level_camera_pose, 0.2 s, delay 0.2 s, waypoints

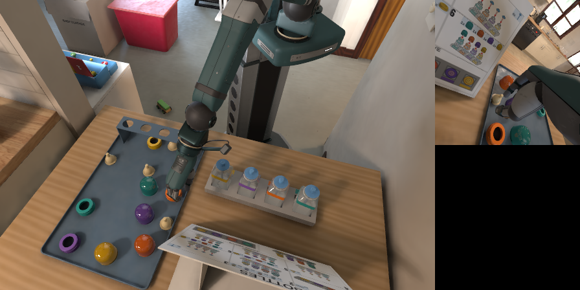R -88 682 342, -1 100 -2, -57 -2 -82, 12, tips 15 28 125, 15 66 125, 7 44 74. Base. Camera 812, 1 80 60, 100 -2 0
R478671335499600498443498418012t500500500i500500500m500500500 B500500500

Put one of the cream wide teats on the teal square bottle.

R464678325498600497441497419012t501500500 B501500500
